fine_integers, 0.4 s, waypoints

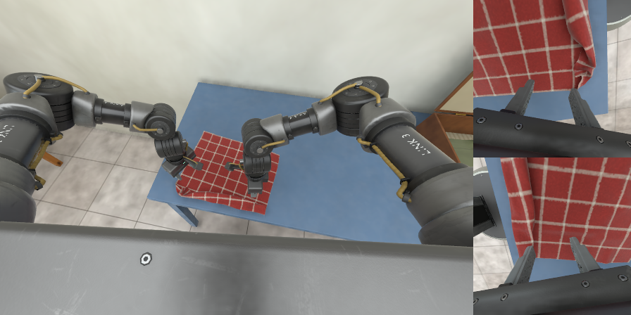R 386 -46 74, 2 -3 -100, 100 4 2, 59. L 437 222 74, 6 2 -100, -81 59 -4, 59. Base. Head 3 60. Camera 117 4 755, 50 3 -87, 5 -100 0
38613,-4580,7407,21496,22414,-164,5876,43668,22241,7404,-13932,27428,-95,5884,0,0,0,513,10481

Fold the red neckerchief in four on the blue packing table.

39902,-5142,7317,24874,19022,18,5476,45981,20547,7275,-18153,25533,24,5482,-9,0,1,509,10482
